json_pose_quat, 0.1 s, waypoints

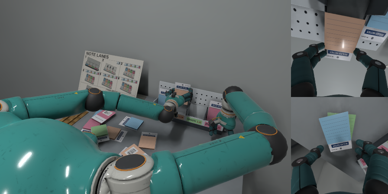R 549 -393 59, 1 1 -100, 68 73 1, 82, tips 0 -50 146, 12 49 147, -12 49 147. L 691 -160 175, 100 0 -6, -1 99 -13, 69, tips 0 44 145, 12 -43 147, -12 -41 147. Base. Camera -161 -363 690, 76 36 -54, 43 -90 -1
{"right": {"position": [0.549, -0.393, 0.059], "rotation": [0.003, 0.365, 0.931, 0.005], "gripper": 0.082, "thumb": [0.000, -0.050, 0.146], "index": [0.012, 0.049, 0.147], "middle": [-0.012, 0.049, 0.147]}, "left": {"position": [0.691, -0.160, 0.175], "rotation": [0.684, -0.048, 0.727, -0.044], "gripper": 0.069, "thumb": [0.000, 0.044, 0.145], "index": [0.012, -0.043, 0.147], "middle": [-0.012, -0.041, 0.147]}, "base": [0.000, 0.000, 0.000]}

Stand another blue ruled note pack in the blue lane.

{"right": {"position": [0.549, -0.394, 0.040], "rotation": [0.004, 0.365, 0.931, 0.004], "gripper": 0.083, "middle": [-0.012, 0.048, 0.146]}, "left": {"position": [0.698, -0.160, 0.142], "gripper": 0.055, "thumb": [0.000, 0.032, 0.145], "index": [0.012, -0.031, 0.146], "middle": [-0.012, -0.034, 0.147]}}
